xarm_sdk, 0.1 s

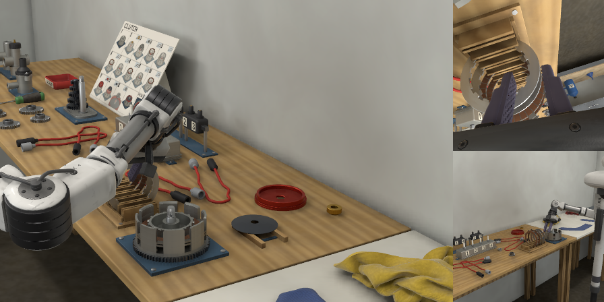R 654 144 119, -29 53 -80, -94 -32 13, 31. Base. Camera 541 -1226 648, 22 92 -33, 97 -23 1
arm.set_servo_cartesian([654.0, 144.3, 119.4, 170.8, 36.0, -76.4])
arm.set_gripper_position(238)
base.move(0.0, 0.0, 0.0)

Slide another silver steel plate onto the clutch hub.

arm.set_servo_cartesian([650.0, 147.8, 120.3, 165.9, 39.2, -80.6])
base.move(0.1, 0.3, 0.0)
